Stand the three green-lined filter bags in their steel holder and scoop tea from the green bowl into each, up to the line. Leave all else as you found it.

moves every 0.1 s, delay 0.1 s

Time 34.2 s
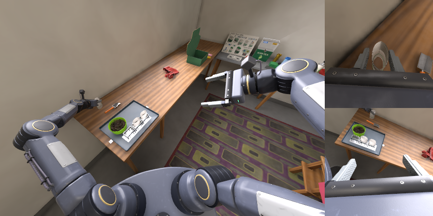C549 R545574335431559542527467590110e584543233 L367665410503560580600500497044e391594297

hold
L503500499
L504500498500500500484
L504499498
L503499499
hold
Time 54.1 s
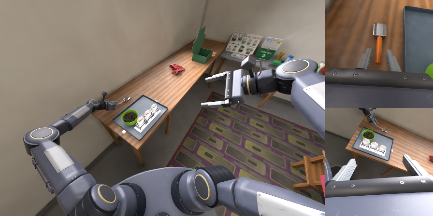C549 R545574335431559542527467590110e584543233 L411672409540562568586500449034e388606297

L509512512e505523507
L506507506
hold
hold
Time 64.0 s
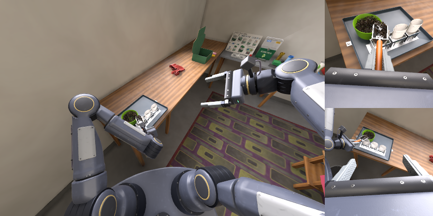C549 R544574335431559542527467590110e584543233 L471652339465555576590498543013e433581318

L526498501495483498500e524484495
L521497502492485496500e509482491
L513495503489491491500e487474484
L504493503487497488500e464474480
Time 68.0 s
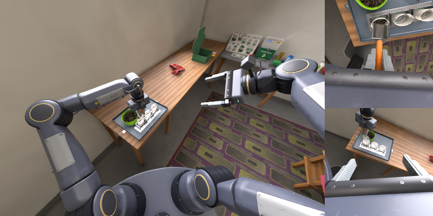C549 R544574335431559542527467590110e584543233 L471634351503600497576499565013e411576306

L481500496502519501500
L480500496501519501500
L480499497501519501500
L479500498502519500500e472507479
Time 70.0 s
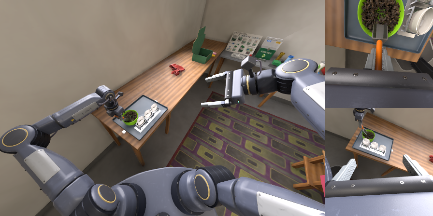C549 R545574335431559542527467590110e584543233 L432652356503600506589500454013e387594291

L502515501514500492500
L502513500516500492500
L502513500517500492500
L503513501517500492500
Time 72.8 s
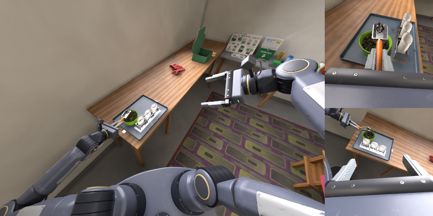C549 R545573335431559542527467590110e584543233 L436654350533543584593499464013e373644242

L537499497497481500500
L537500498496481500500e521513563
L537500499496481500500e521491573
L536499501497481500500e528478575
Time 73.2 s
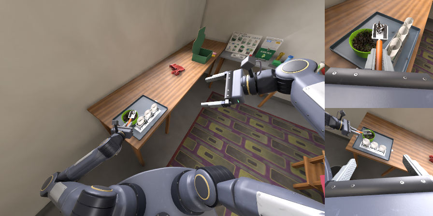C549 R545574335431559542527467590110e584543233 L451653348510547588599497490013e384658270

L534499502497481500500e535474569
L530499501497484501500e533477553
L523499501498488501500e524480533
L522500501498491500500e513458528
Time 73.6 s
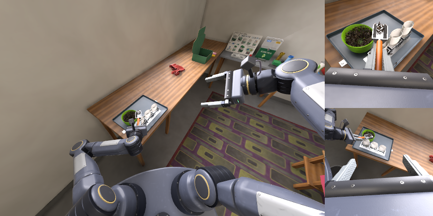C549 R545574335431559542527467590110e584543233 L465652348487551585599497516013e403648304

L523500502498490500500e513417533
Re500502497 L526500503497486500500e530402532
L530498505496482499500e544418523
L534498506497481499500e549441514
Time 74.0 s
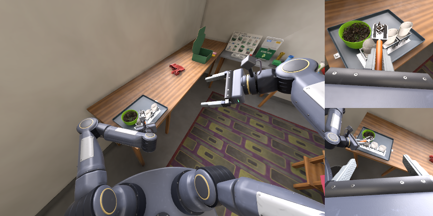C549 R545573335431559542527467590110e584543233 L474652350473552581594499533013e419618322

L534499507497482499500e546460507
L534499508497482499500e542471502
L531497509496483498500e534477499
L521497507492489494500e508482496
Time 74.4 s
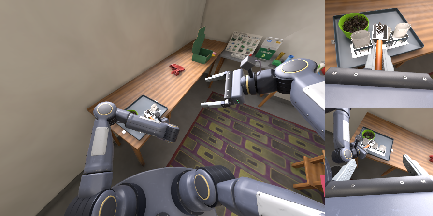C549 R544574335431559542527467590110e584543233 L488651353452556567581500558013e446599327

L512495505488494490500e485480494
L504493504487497488500e471478492
L499491504487499488500e464477490
L497489505486500488500e460477488
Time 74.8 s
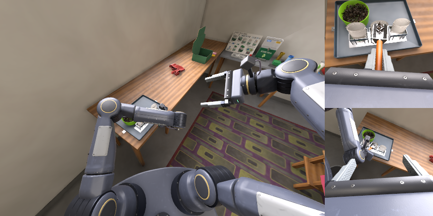C549 R544574335431559542527467590110e583543233 L494649356453571552574500568013e449591325

L497488505486500487500e460482488
L497487506487500487500
L495487507487500487500
L494487507487500487500
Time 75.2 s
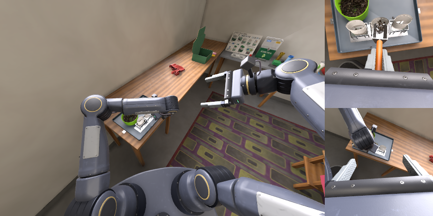C549 R544574335431559542527467590110e583543233 L492644357466586537574500568013e439585322

L494488508487500487500
L494489509486500488500
L493491509487501488500
L492491510487500487500
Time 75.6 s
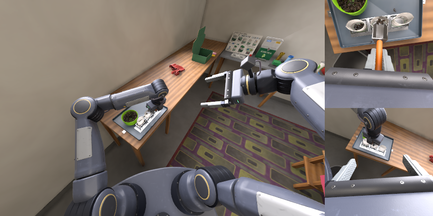C549 R544574335431559542527467591110e584543233 L489639361484597519574499568013e431587320

L491491510486500487500
L492493510486500488500
L492495510488500489500
L494496508491500491500e486503496
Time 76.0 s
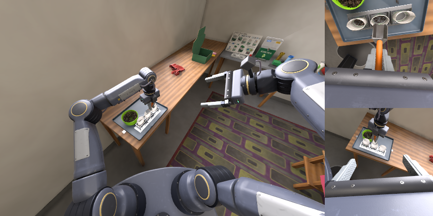C549 R544574335431559542527467590110e584543233 L484634365505600496574499568013e427591321

L496498505494500494500e487499495
Le487498495
hold
L503501499502500503500
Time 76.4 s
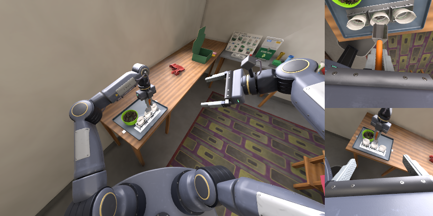C549 R544573335431559542527467591110e584543233 L482633368514598486574499568013e427592321

L503501498504500504500
L505501497506500506500
L504502497507500507500
L504502498506500505500
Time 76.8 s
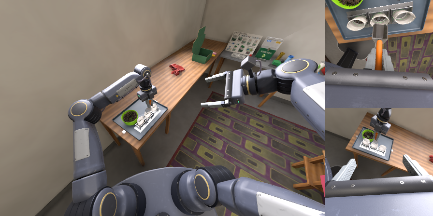C549 R544574335431559542527467590110e584543233 L483633367509599491574499568013e427590320

L502502499504500503500
L501501499
hold
hold
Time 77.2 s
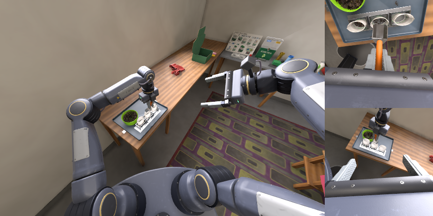C549 R544574335431559542527467591110e584543233 L484634366504600497574499567013e427588319

L496500497500504501500
L489499494501509501500
L482499491502514500500
L477500489501517500500
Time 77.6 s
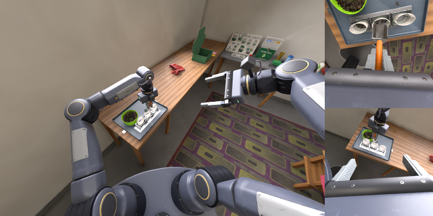C549 R544574335431559542527467591110e583543233 L481634365503600498578499563013e424588318

L475500488501519501500
L475500488501519501500e462503480
L474500488502519501500e462505479
L474500490502519501500
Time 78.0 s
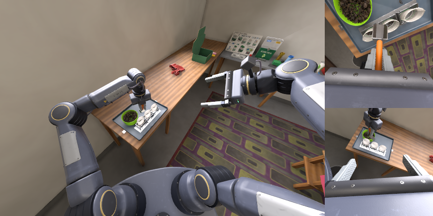C549 R544574335431559542527467591110e584543233 L470633360502600499592499539013e414588313

L473500490501520501500
L472500490501519500500
L473499491501519500500
L472500491501519501500e469494469
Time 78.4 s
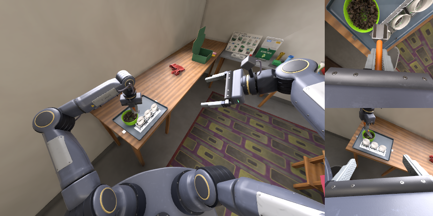C549 R545574335431559542527467591110e584543233 L458633356501600502599498512013e403588306

L473502492502519501500e470495468
L472505493502519500500
L470511494501519500500
L469517494500519501500
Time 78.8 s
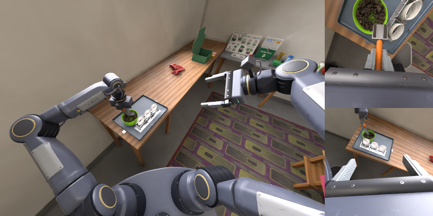C549 R545574335431559542527467590110e584543233 L446634353502600504599499483013e394587298

L469524495500519501500
L473527496500516500500
L485526503501510500500
L498525509502505500500e489521493
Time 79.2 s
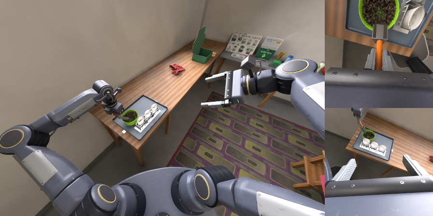C549 R545574335431559542527467591110e584543233 L432643351502600503591500458013e386593290

L507523513502502499500e494521500
L509523513503500499500e494518498
L506519510506499497500e489517489
L504517506510500495500e481519477
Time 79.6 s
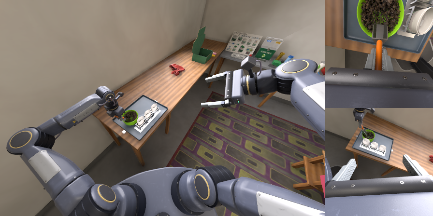C549 R545574335431559542527467590110e584543233 L433653356503600506589500454013e386600292

L502516502514500493500e475522466
L502515500517500492500e474524460
L502514500517500491500e475528457
L502513501517500491500e478532457
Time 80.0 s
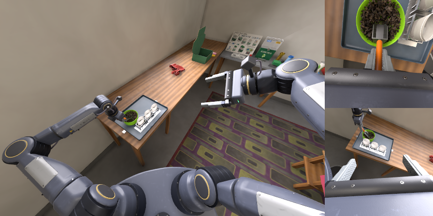C549 R545574335431559542527467591110e584543233 L433660357513596525589500454013e379607284

L504511504515500492500
L506509507513500493500
L506507508511500494500
L505505505512500494500
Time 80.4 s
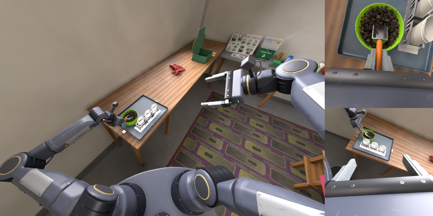C549 R545574335431559542527467590110e584543233 L434665359524586545589500454013e374618274

L502503500514500493500
L499501495516500492500
L498501492517500492500e496540447
L498501491517500492500
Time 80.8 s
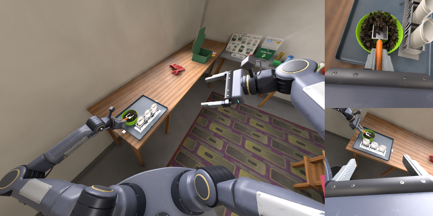C549 R545574335431559542527467591110e584543233 L434666360532572561589500454013e372628263

L498500491517500491500
L498495490515501492500
L498485488512500494500e505513458
L498475488508500496500e501499465
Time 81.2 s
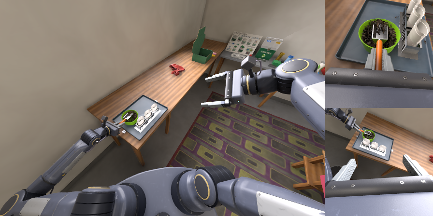C549 R545574335431559542527467591110e584543233 L432665356540551576589501454013e373643246

L500475489505501497500e499490474
L501479492e497488479
L502489495501500499500e499493484
hold
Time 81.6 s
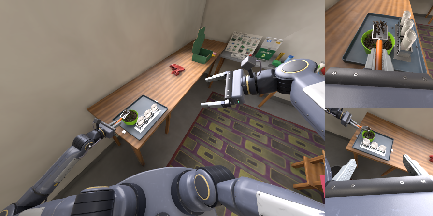C549 R545574335431559542527467590110e584543233 L430656352542542580589501454013e373642237

L504501500
hold
hold
hold
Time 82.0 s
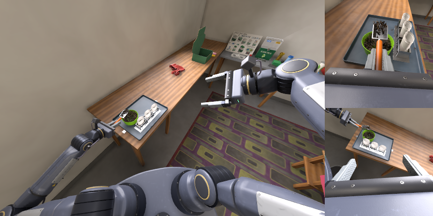C549 R545574335431559542527467590110e584543233 L430653351542541581589500454013e373641237

L512501500499496501500
L522501500498492501500
L533501501497488500500e512534519
L539500503497484500500e519544536
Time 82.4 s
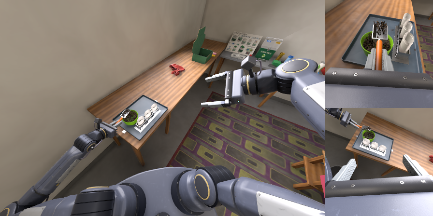C549 R545574335431559542527467590110e584543233 L434653351537543583591500459013e374644240

L542499505497481500500e522537551
L543499506497481500500e519513563
L542500507497481500500e518490571
L543500507497481500500e526478577
